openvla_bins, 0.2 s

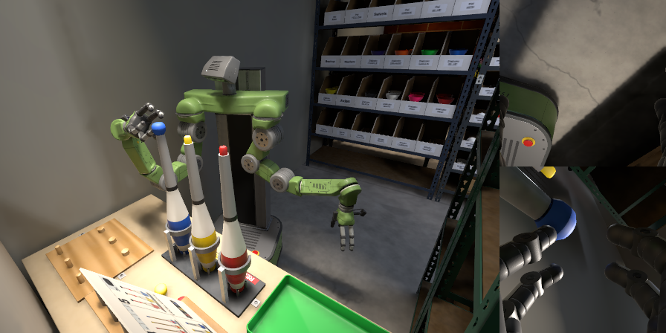R -310 -146 787, 70 -1 -72, 33 -88 33, 39, tips 18 -28 146, 18 27 145, -18 27 146, -18 -26 146. L 413 313 1127, 4 89 45, 0 45 -89, 126, tips 18 74 147, 18 -74 147, -18 -74 147, -18 74 147. Base. Camera 1341, -5 -89 -45

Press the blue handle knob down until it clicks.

127 123 128 152 126 115 67 128 127 128 128 129 129 128 129 129 128 127 128 128 128 128 128 128 128 255 128 128 128 128 128 128 128 128 128 128 128 128 128 128 128
